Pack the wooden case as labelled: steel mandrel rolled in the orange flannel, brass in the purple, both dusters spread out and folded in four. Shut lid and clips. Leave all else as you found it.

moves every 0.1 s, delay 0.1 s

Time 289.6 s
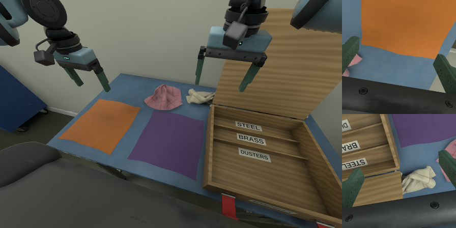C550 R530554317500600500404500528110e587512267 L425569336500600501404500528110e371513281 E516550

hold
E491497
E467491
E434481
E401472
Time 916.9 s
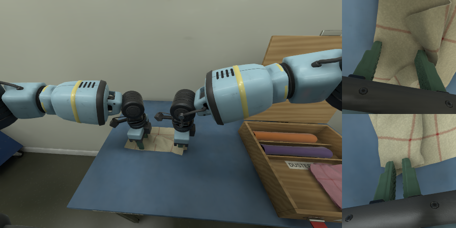C542 R506608317500600508510492599011e569520287 L465615325500600502510498600050e396540296 E505542

L500502504500500500518
L500502505
L500502505500500501510
L501502507
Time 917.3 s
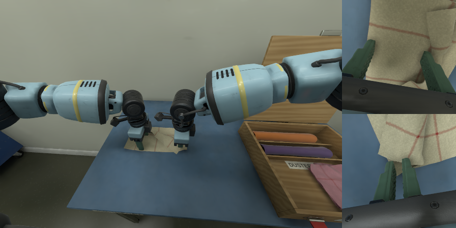C542 R506608317500600508510492599011e569520287 L465615327500600501510499600078e397540296 E505542

L501502506501501500510
L500502506e503498501
L500502506500500500510
L500502507
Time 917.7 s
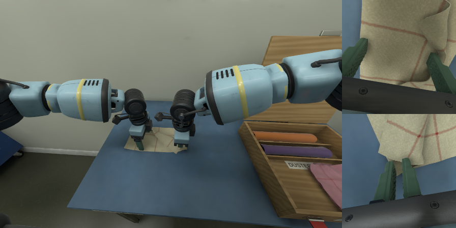C542 R506609317500600508510492599011e569520287 L466615329500600501510499599095e398540297 E505542

L500502506500500500510
L500502506
L500502506
hold
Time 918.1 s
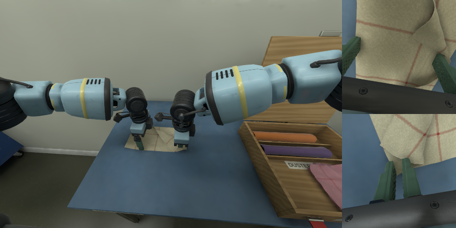C542 R506609317500600508510492599011e569520287 L466615332500600501510499599107e400540297 E505542

hold
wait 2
L500501501
L500500502
L501497503
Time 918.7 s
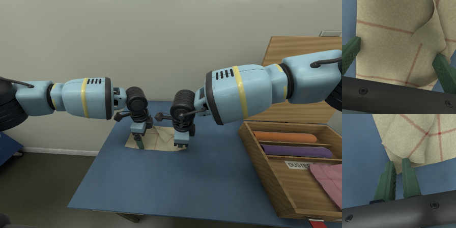C542 R506609317500600508510492599011e569520287 L466615333500600501510499599107e400540298 E505542

L501494504
L500490505
L500486505500498500482
L499482503500492500500
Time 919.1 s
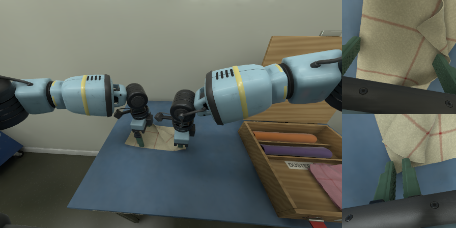C542 R506609317500600508510492599011e569520287 L466611334500600501509499600105e400539298 E505542

L497481500499486500464
L495487498498484500500e496491498
L494495497499484500473e497493497
L493499496500483500500
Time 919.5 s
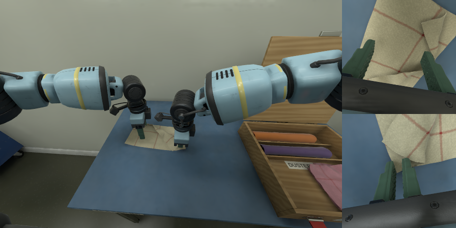C542 R506609317500600508510492599011e569520287 L464606334500600500487500599055e399535296 E505542

L492501494500483501475
L494500494500483501500
L496500494501484500481
L497502495503486501500
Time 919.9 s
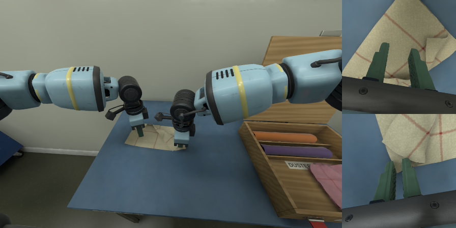C542 R506609317500600508510492599011e569520287 L461606331500600500462500593017e396535295 E505542

L498505496504488502493
L500506497504490503500
L500505498503493502500
L500503499502497501500
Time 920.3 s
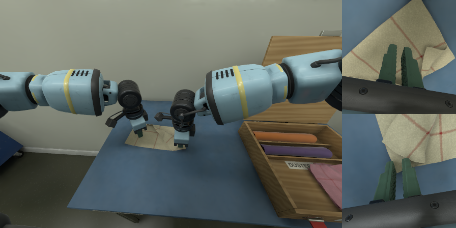C542 R506609317500600508510492599011e569520287 L461608330496600505450494586009e396534295 E505542

hold
hold
hold
L498500502500501500500
L496500504500503500500e499498499
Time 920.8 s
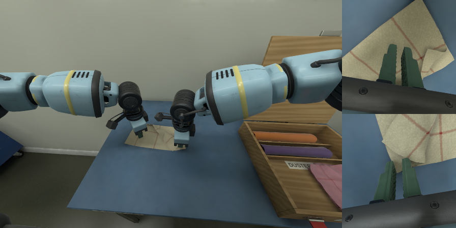C542 R506609317500600508510492599011e569520287 L461608330496600506449492585009e396534295 E505542

L494501506500505500500e499498499
L493502507500507500500
L493503507500507499500
L494504507500507499500
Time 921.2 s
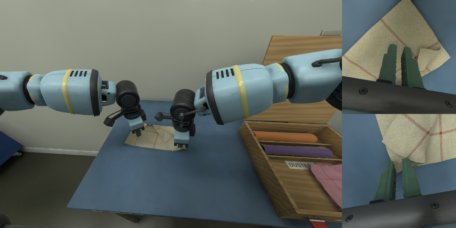C542 R506608317500600508510492599011e569520287 L458609333497600507457493590009e394534294 E505542

L495506505500508500500
L497507503500507501500
L498507502500505501500
L499506502500503500500
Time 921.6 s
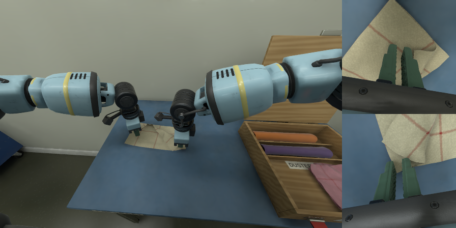C542 R506608317500600508510492599011e569520287 L456611335497600507466492594009e394536294 E505542

L499507501
L499508500
L500508499
L500506500
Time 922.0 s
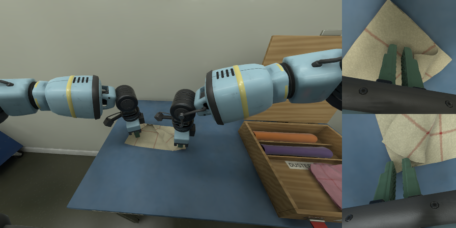C542 R506608317500600508510492599011e570520287 L456614335497600507467493594009e394538294 E505542

L501504500
L500503500500500500511
L499503502498500499500
L498504504497500499517
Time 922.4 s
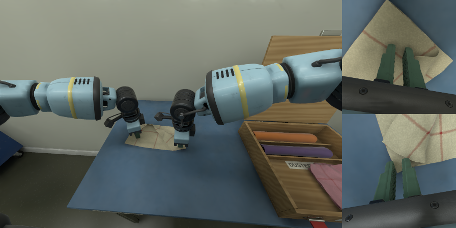C542 R506608317500600508510492599011e569520287 L456615335498600507467493594019e394538295 E505542

L498504505497500499500
L498504505498500500510
L498504506
L498504505499500500510
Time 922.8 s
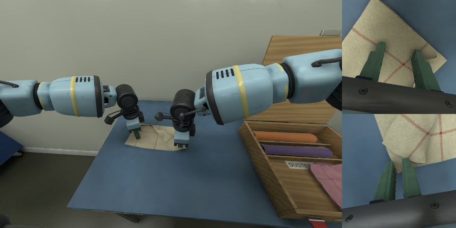C542 R506608317500600508510492599011e569520287 L456615337499600503467497594040e394539295 E505542

L497503506
R500500501 L497503505500500500510
L497503506
L498503505500500501511
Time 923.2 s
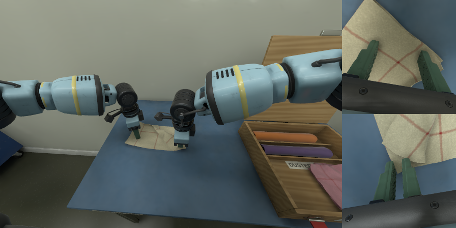C542 R506608317500600508510492599011e569520287 L455615340500600502467498594060e395540295 E505542

L498503506
L498503505500501500510
L497503506e502499501
L497503505500500500511
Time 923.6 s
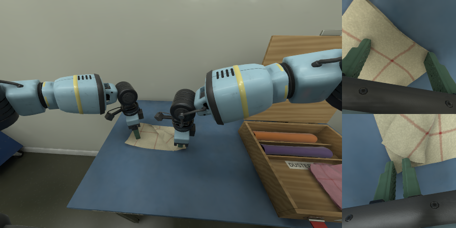C542 R506608317500600508510492599011e569520287 L454615342500600501467498595080e396540296 E505542

L497503506
L498503506501500501510
L498503506
L498503505
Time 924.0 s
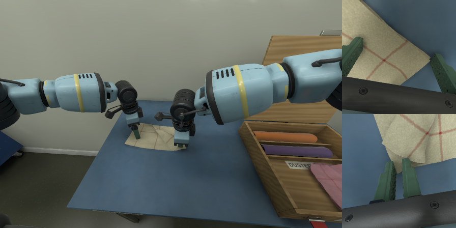C542 R506608317500600508510492599011e570520287 L453615344499600502467498594100e396540296 E505542

hold
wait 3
L499501501
R499499500 L499499501501500500497
R498498500500501500500 L499494501501500500496
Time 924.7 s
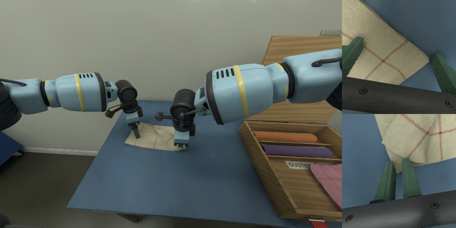C542 R506608317500600508510492599011e569520287 L453615345499600501467498594100e397540296 E505542

R496497500499503500503 L499489500500501500490
R492495500496508501500 L495481498499503500496
R489495501495513501495 L490477497498505500496
R486497502495516501500 L486477496498507500500
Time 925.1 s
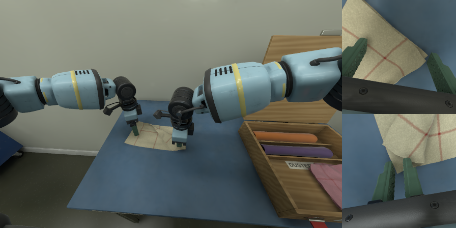C542 R504607317500600505516495599014e568520287 L452610345499600501469498595089e395538295 E505542

R484498503497517501495 L484479494499508499485e486488490
R482499503499518501500 L482482491499508499500
R480500504500518501495 L480484489500509500491
R480501504500517500500e478499500 L479486488500510500500
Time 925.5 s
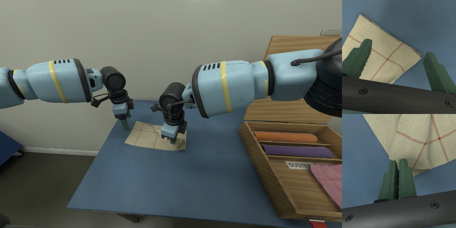C542 R497606318499600500541500591004e562522288 L445601342500600500480500598076e389534291 E505542

R482501504500517500500 L480487488500510500490
R485501504502515499500 L482491488499509500500
R488503503503512498500 L485493489499509500492
R491505503503510498500 L487495490500509500500
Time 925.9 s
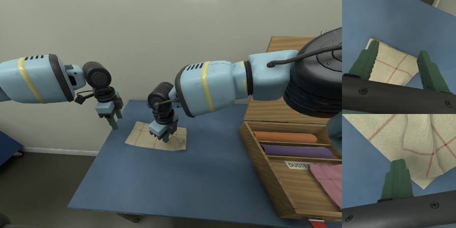C542 R489607320501600501564499577000e551522288 L435596337500600499496501600051e379533284 E505542

R494507503503508498500 L489497491500508500495
R496507502503506498500 L492498493500506500500
R498505502502504498500 L495499495500504500500
R499502501501502499500
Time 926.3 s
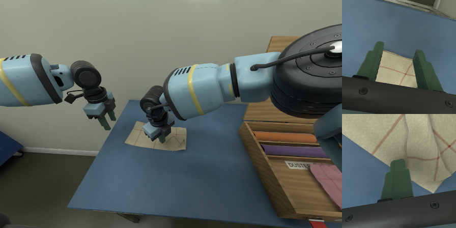C542 R487609321504600504572494570000e547522288 L432594333500600500506500600045e376533281 E505542

hold
hold
hold
R499504500
R498508500
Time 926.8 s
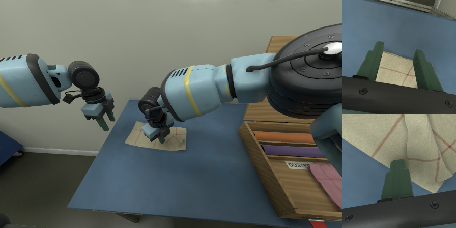C542 R486610321505600505573493568000e546523288 L431594333500600500508500600045e375533280 E505542

R499510500
R500509500
R500508500
R500507499
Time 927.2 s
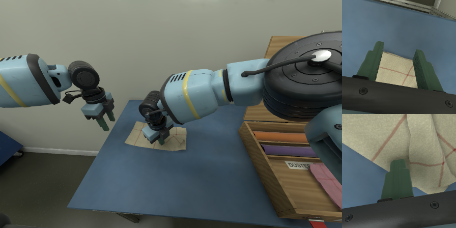C542 R486613321505600505573493568000e545525289 L431594333500600500508500600045e375533280 E505542

R500505499
R500504500
R500503500
R500502500500500500512
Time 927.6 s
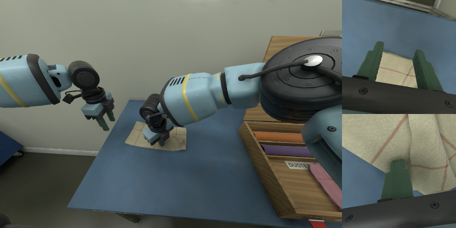C542 R486616321505600505573493568000e545526289 L431594333500600500508500600045e375533280 E505542

R502501502499500501500
R504501504498500502514
R505501504 L500500500
R504501504499500501509
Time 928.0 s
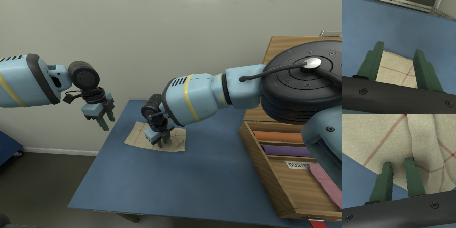C542 R487616322503600503573495568022e547527290 L431594333500600500508500600045e375533280 E505542

R504501504499500501500
R504501504499500501510
R504501504
R504501503500500500510
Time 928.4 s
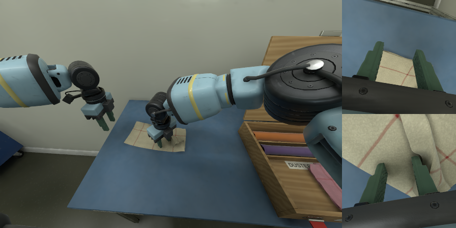C542 R488616324502600502573497568040e548528290 L431594333500600500508500600045e375533280 E505542

R505501504
R504501504
R503501503
R502501501500500500500
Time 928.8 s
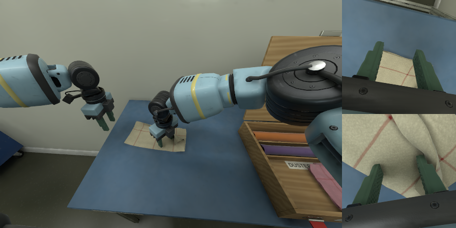C542 R490616325501600502573498568050e550528290 L431594333500600500508500600045e375533280 E505542

hold
hold
hold
R501502501500500500507
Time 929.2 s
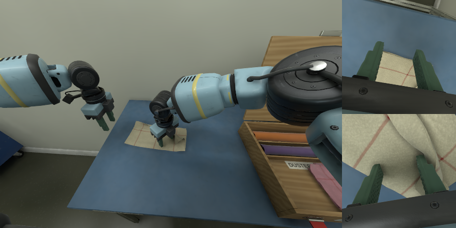C542 R490616325501600502573498568050e550528290 L431594333500600500508500600045e375533280 E505542

R503503503500500500518
R504503504
R504503503500500499510
R505502504
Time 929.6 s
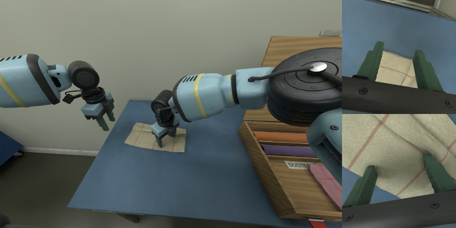C542 R492616327501600501573499568078e551529291 L431594333500600500508500600045e375533280 E505542

R505503504500500499510
R506502505
R505502505500500499510
R505502505501500499500
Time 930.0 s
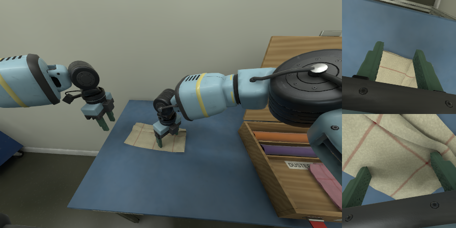C542 R493616328501600501573499568095e552530291 L431594333500600500508500600045e375533280 E505542

R505502504501500499511
R506502505
R505503504
hold
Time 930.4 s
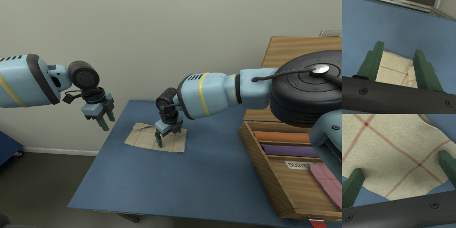C542 R495616330501600501573499568109e553530291 L431594333500600500508500600045e375533280 E505542

R502502502
hold
hold
hold
